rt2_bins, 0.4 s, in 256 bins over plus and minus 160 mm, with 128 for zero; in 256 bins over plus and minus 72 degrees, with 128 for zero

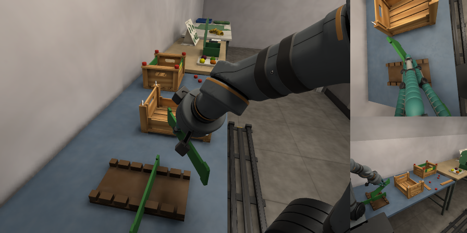R 470 -287 1005, 34 -53 -77, -83 -56 1, 13. Base. Camera 394 154 1361, 17 -81 -56, -97 -23 3

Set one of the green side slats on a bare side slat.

0 154 78 155 128 128 155 255 128 128 128
